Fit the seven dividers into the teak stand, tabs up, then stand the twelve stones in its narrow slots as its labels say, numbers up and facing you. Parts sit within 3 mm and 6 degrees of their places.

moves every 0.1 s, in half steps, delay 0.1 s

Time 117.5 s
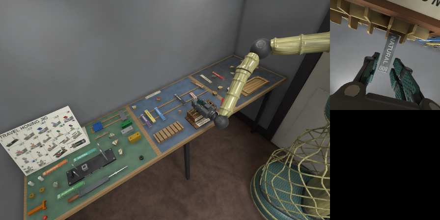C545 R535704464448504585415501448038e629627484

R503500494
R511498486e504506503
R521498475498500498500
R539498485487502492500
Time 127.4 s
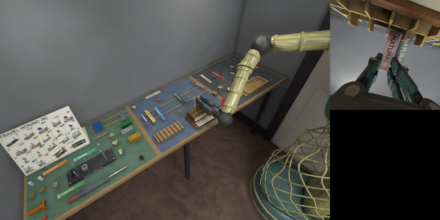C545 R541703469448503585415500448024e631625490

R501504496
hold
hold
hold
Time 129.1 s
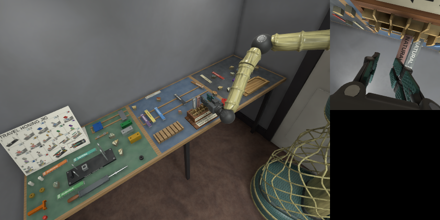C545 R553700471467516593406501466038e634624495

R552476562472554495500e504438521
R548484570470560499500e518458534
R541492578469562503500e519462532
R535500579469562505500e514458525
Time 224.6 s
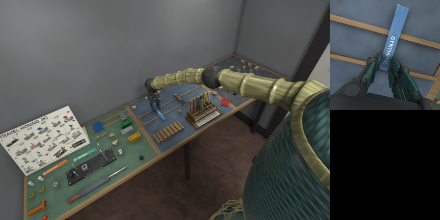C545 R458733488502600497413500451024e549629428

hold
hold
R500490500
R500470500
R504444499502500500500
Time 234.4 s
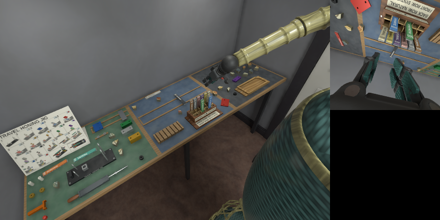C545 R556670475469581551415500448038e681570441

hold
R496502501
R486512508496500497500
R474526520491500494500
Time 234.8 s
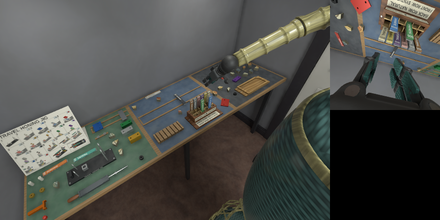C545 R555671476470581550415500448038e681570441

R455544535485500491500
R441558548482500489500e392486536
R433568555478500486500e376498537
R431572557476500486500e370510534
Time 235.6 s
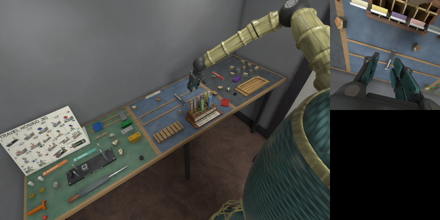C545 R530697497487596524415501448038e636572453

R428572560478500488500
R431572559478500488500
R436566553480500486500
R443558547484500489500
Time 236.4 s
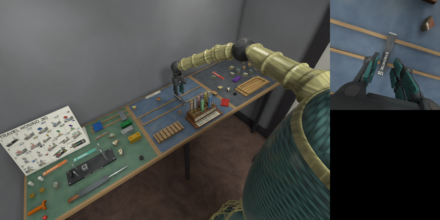C545 R507721516502600496415500448038e591609452

hold
hold
R492508511502502500495
R484520523
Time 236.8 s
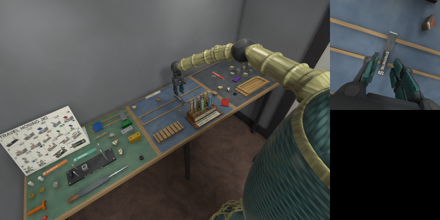C545 R506721516502600497415500448038e590610452

R476536534
R470544543
R476544532
R487538516
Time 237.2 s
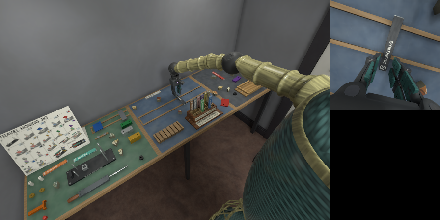C545 R501729524502600497414500448033e578622446

R497524506
hold
hold
hold
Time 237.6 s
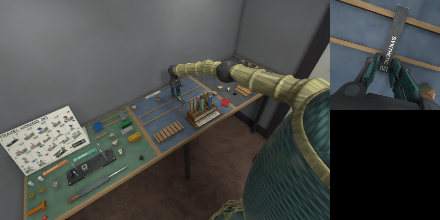C545 R500733525502600497414500448033e570632440

R500500500502500500483
hold
R500498500
hold
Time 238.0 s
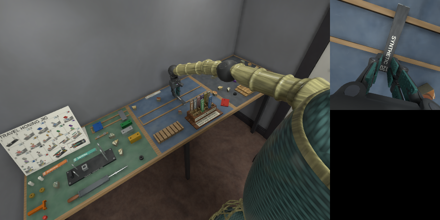C545 R500733525502600498414500448024e571631441

hold
R500486498
R500466498500500500490
R503432494
R505404485502500502500
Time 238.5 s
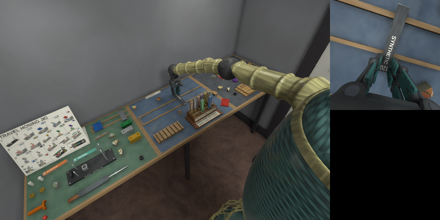C545 R500730526502600499414501448024e574627443

R515392474506500503500
R522400459507500505500
R526406448507500505500e591380524
R529402440509500508500e591378516
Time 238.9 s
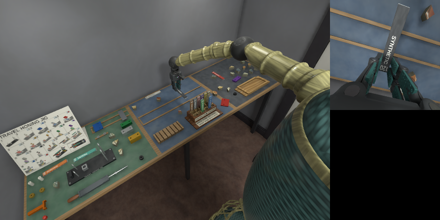C545 R503710520499600503414501449024e591604452

R530396434513500508500
R535396427516500511500
R538402422522498514500
R539412416531498518500
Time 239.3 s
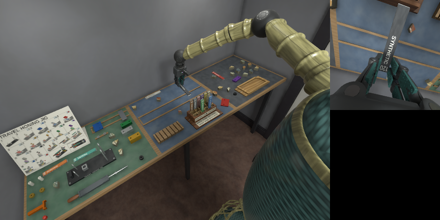C545 R510689507492599515414501449024e612578454

R540426412537500521500
R536448415535500520500e562416471
R532468424531500520500
R528478434531500520500
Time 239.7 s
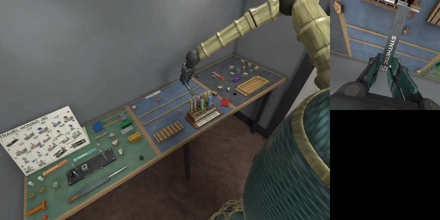C545 R519673489478589539414501448024e630556449

R528488436533500520500
R530498436533500520500e555544510
R528504436535498520500e548560515
R526512434537498521500e533572518
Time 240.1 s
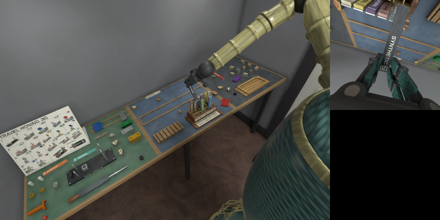C545 R525671475465573559414501449024e642558448

R527524428540500524500e512586523
R530536424544500526500e489598527
R530542424546500529500e467608527
R530546422548500529500e443618524
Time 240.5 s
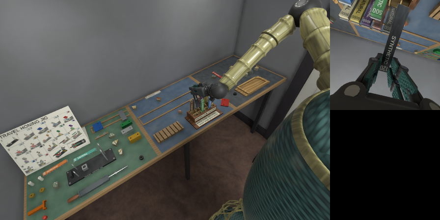C545 R532675460454546576415501448024e646575453

R526546434548500529500
R513538462544500526500
R505534485537500521500
R501532494528500515500
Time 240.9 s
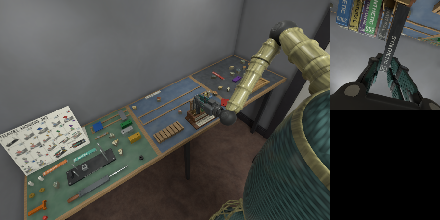C545 R537683447448508585415500448024e633597457

R503528496517502509500
R500514498508502503500
hold
hold
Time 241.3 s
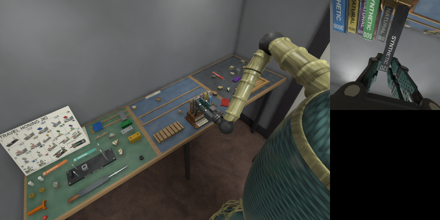C545 R537688446448492585415500448024e626607457

hold
R500504500
R500508500
R500510498
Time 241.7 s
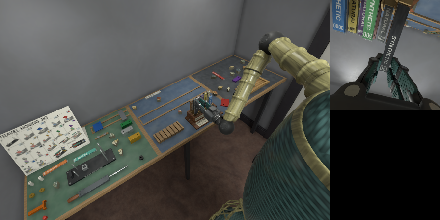C545 R537689446448492585415500448024e626607457

R498510498
R498510500
R497510504
R497510504
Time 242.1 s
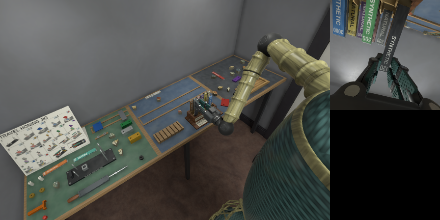C545 R537691446448492585415500448024e624609457

R498510502
R500510500
R500510500
R500510500
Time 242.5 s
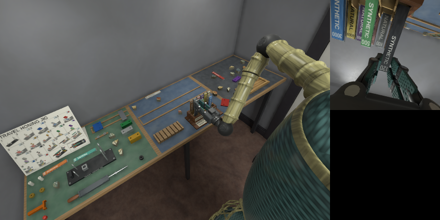C545 R537693446448492585415501448024e623610457

R498510500
R498508502498500498500
R498508502e508508499
R500508502498500500500e508508499
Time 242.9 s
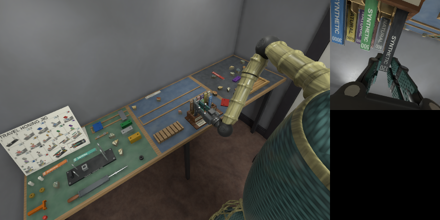C545 R537696447448493585415501448024e623611457

R500508500498500500500
R500510500
R498510500498500498500
R498508500
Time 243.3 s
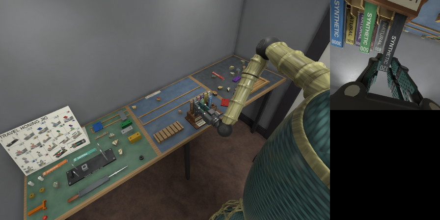C545 R536698447448494585415501448024e623613457

R500508500498500500500
R500510500498500500500
R498510500
R498508500498500498500
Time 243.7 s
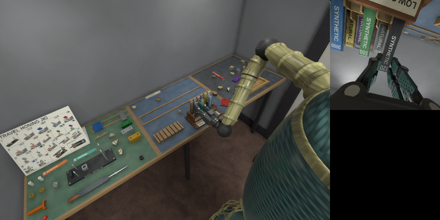C545 R536700447448495585415500448024e623614457

R500508500
R500508500498500500500
R500510500496500499500
R498506500
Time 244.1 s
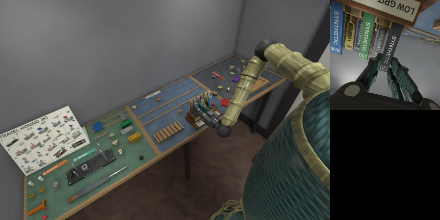C545 R536702448448496585415501448024e622615456

hold
hold
R498500500496500497500
R498500502493500495500
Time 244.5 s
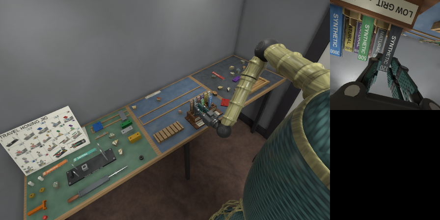C545 R536703448448498585415500448024e622615456

R498502502491500494500
R500504498
R501506496496500497500
R501506496
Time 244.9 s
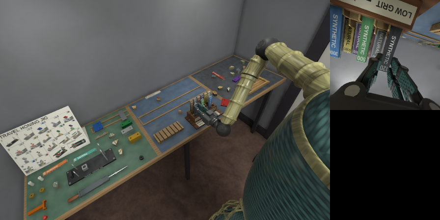C545 R535703449448502585415501448024e623613457

hold
R502502498498500500514
hold
hold
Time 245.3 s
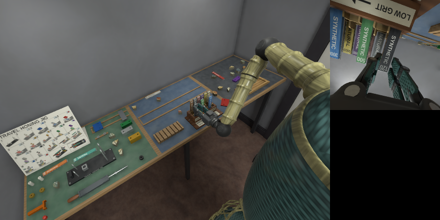C545 R535704448448503585415500448036e623614457

hold
hold
R501500494
R506498489
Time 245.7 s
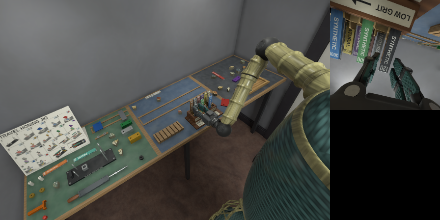C545 R536704448448503585415500448038e623613457

R512498480
R520492477496500497500
R532468493484500489500e556448504
R540444515469500480500
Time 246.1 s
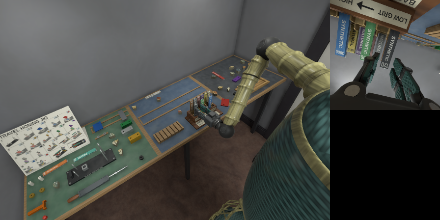C545 R539703445448507585415501448038e624613457

R539436531463500477500
R531440540463500477500e619390481
R524444547465500480500e636424469
R521446553465500480500e643458461
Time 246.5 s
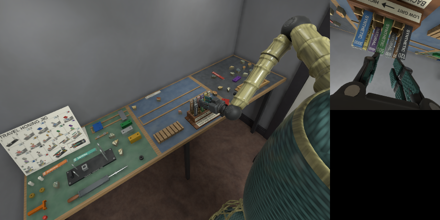C545 R546690452452537580415501448038e647591455

R522446557465500480500e632474457
R522446557465500480500e601462459
R518448556465500480500e559440466
R516448558465500478500e534426471
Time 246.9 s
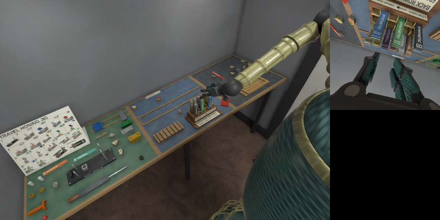C545 R551679464460563567415501448038e674583447

R516456550469500480500
R516468537476502486500
R510482522485502491500
R503492509493500495500
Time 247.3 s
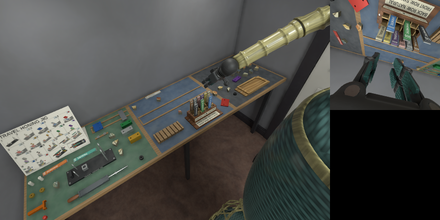C545 R555671474468579552415500448038e679569442

hold
hold
hold
hold
hold
